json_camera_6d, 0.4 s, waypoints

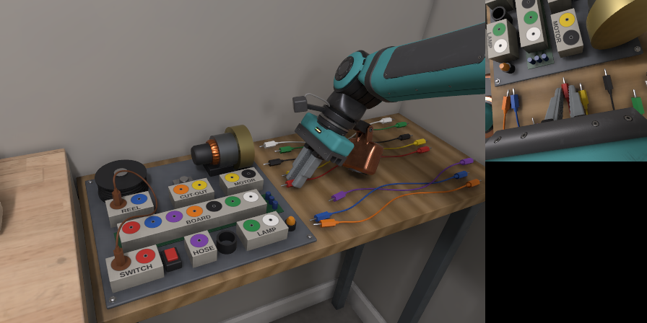R 107 34 749, -50 81 31, -41 -54 74, 13. Camera 461, 5 -82 -57
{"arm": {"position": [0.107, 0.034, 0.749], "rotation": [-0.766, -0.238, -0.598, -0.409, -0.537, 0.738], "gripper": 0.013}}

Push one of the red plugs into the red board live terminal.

{"arm": {"position": [0.119, 0.014, 0.704], "rotation": [-0.685, -0.079, -0.724, -0.612, -0.476, 0.631], "gripper": 0.000}}
